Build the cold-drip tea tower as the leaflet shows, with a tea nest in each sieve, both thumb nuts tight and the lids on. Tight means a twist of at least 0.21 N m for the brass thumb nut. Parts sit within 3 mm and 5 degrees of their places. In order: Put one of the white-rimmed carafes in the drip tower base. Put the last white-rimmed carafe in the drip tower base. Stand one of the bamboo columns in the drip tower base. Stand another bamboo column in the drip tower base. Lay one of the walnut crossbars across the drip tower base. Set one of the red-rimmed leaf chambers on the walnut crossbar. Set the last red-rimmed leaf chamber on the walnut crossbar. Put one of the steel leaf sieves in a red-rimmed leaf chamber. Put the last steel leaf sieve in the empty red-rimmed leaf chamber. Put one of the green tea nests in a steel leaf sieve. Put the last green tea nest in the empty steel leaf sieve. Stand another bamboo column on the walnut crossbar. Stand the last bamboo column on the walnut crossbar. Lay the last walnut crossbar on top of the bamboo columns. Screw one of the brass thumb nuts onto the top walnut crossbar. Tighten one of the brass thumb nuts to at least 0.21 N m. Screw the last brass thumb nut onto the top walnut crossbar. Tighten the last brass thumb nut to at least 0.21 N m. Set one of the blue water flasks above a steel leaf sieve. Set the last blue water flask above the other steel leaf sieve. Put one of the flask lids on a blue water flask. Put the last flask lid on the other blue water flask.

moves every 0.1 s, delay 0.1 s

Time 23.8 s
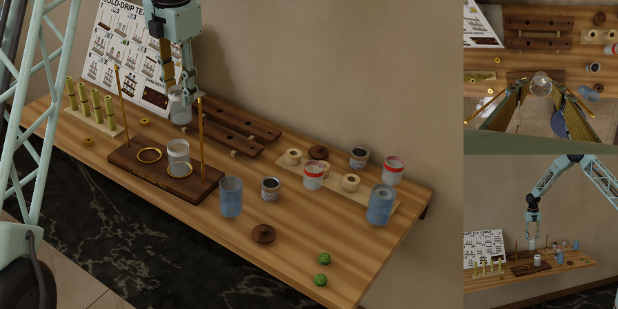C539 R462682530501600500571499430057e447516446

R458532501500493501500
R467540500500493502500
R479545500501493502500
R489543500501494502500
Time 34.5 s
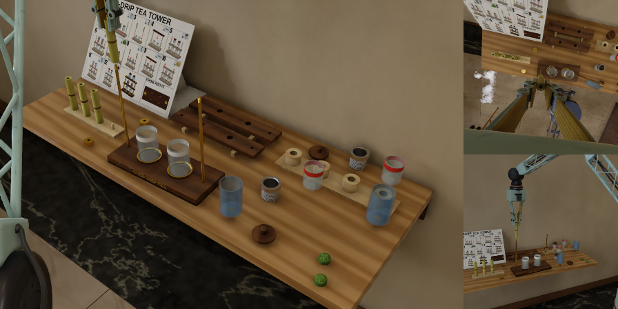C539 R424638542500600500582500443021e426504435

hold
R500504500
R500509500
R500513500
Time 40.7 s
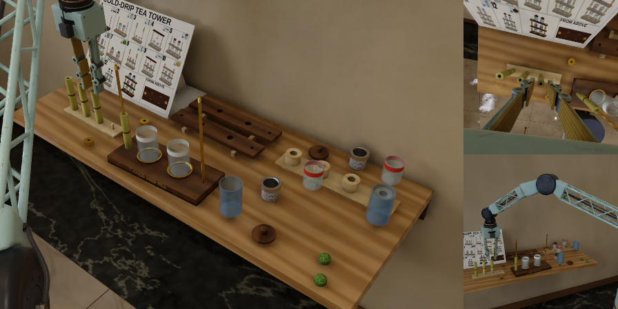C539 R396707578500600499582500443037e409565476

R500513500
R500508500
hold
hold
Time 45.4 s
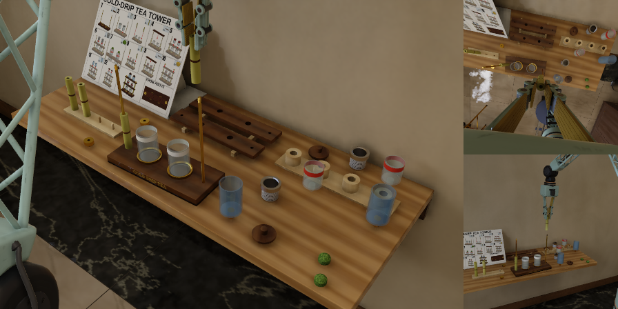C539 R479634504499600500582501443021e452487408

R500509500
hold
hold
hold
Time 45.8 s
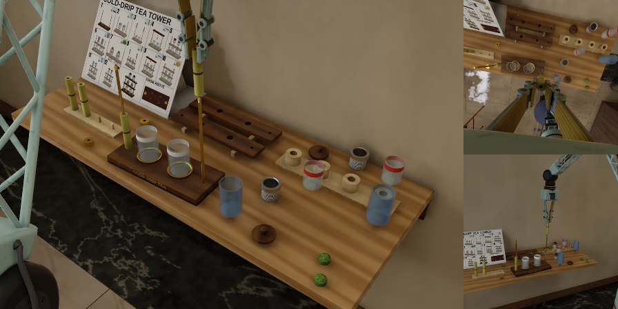C539 R479638503500600500582500443021e452487410

hold
R500505500
R501510500
R501513500
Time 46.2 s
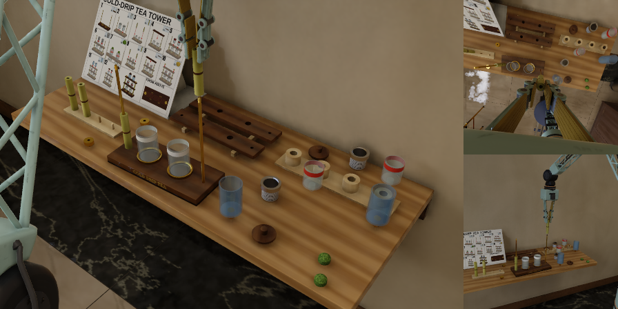C539 R479638503500600500582500443021e452487410

R500514499
R500517500501500500500
R500522500
R500531500
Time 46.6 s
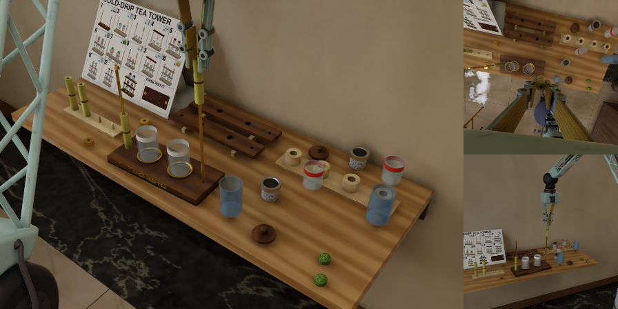C539 R479645503500600500582500443021e453489413

R500540500
R500546500
R500547500
R500546500
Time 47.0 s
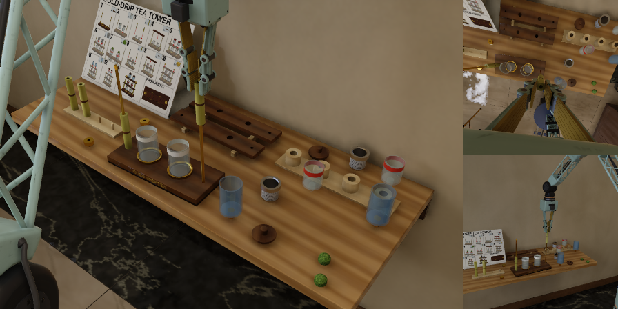C539 R479664503499600499582500443021e457498424

R500546500
R500547500
R500547500
R500546500
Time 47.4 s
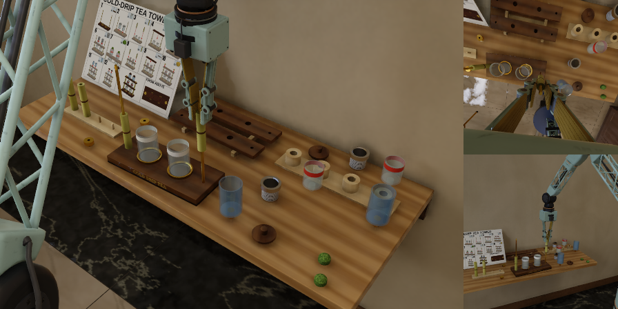C539 R479684503499600499582500443021e460509435

R500545500
R500540500
R500532500
R500520499
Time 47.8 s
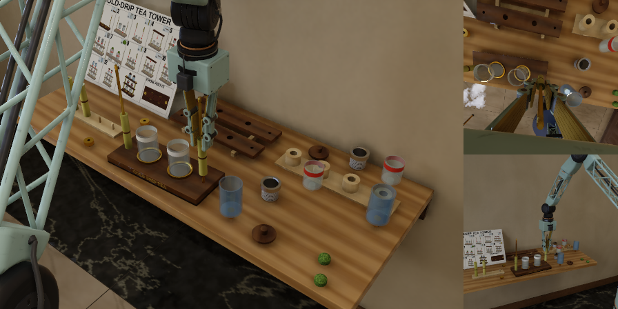C539 R479701504499600499582500443021e462517443

R500511499
R500504500
R500501500
hold
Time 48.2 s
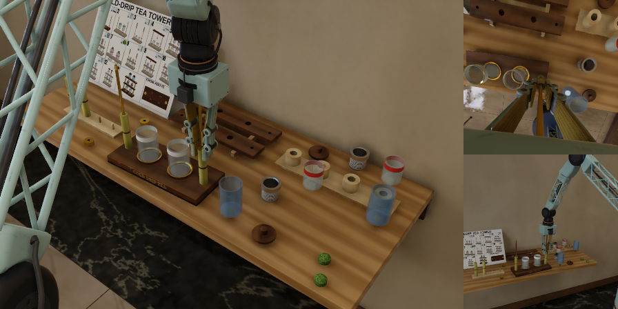C539 R479707503500600500582500443021e463521446

hold
R500500500500500500516
hold
hold
hold
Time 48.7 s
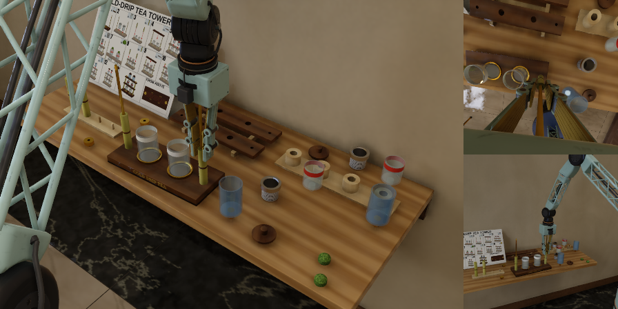C539 R479707503500600500582500443036e463521446

hold
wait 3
R500494500
R500487500
R500478501500498500500
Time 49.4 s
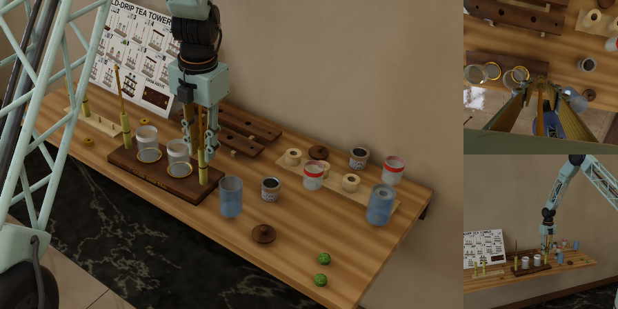C539 R479706503500600500582500443037e462519445

R500473504500495500503
R501476514500488500500
R503486525499482500508
R504499537499476500500
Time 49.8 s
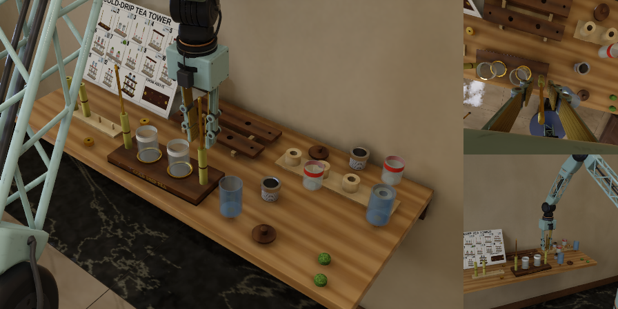C539 R480696506500600501587501451040e461514441

R505506544499472500505
R505511548500470500500
R505513549501470500506
R505512548502470500500
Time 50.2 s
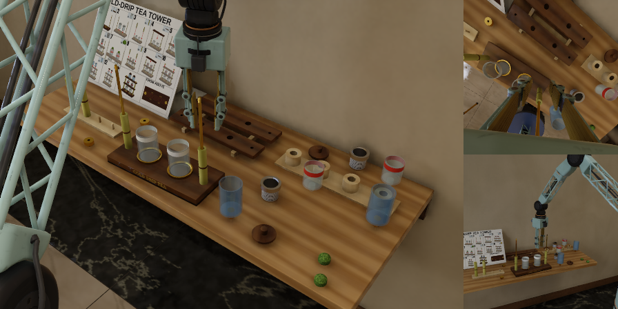C539 R482697524499600498599500488050e462524449

R506512548502470500506
R506513547503471500500
R506516546503471500504
R505524542503470499500
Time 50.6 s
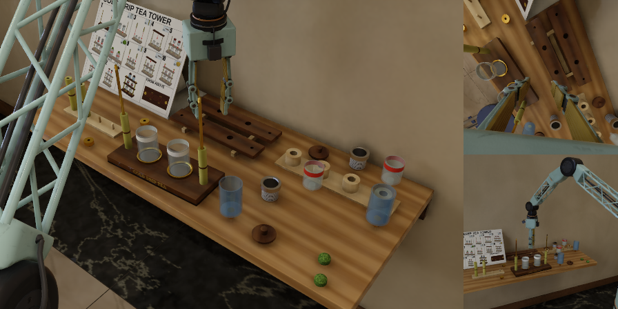C539 R484702544499600498594502533062e463540460

R504533535503471499500
R502537523503474500500
R501536513503477500500
R500528506503485499500
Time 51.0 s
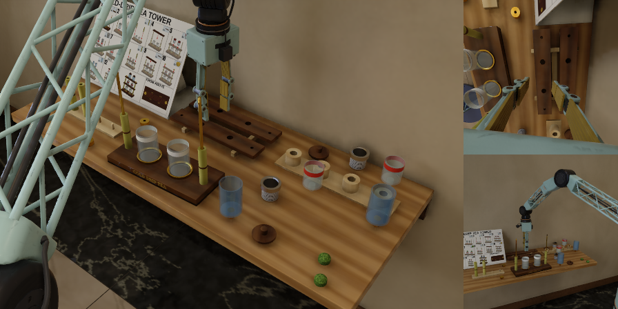C539 R486714558499600497572503569066e464558470

R500518501503494499500
R500508499
hold
hold
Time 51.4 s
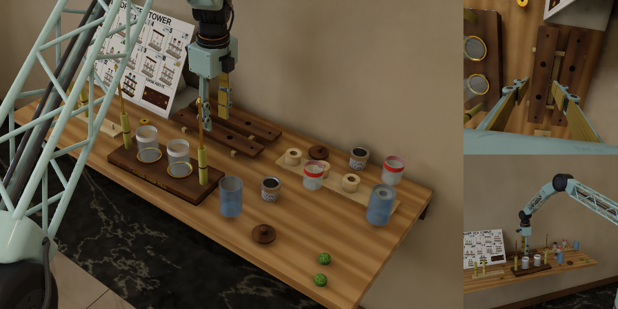C539 R486723560500600499562501579066e464563472

hold
R500505500
R500511500
R500518500
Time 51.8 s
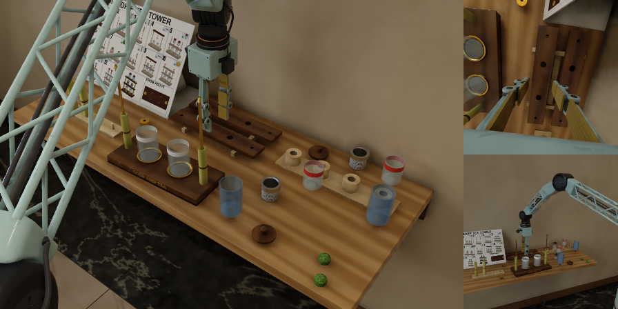C539 R486724560500600500562500579066e464564472

R500520500
R500516501
R500510501
R500505500
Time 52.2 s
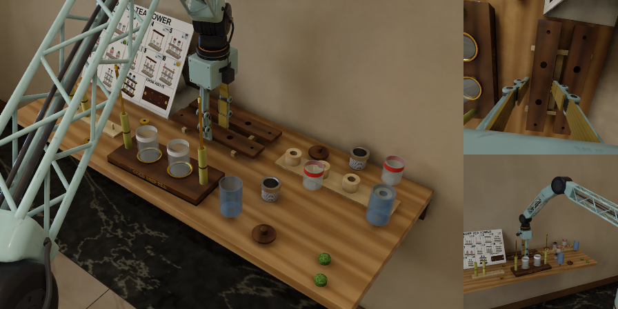C539 R486731560500600500562500579066e465569474

hold
hold
R500499500500500500481
R500500500
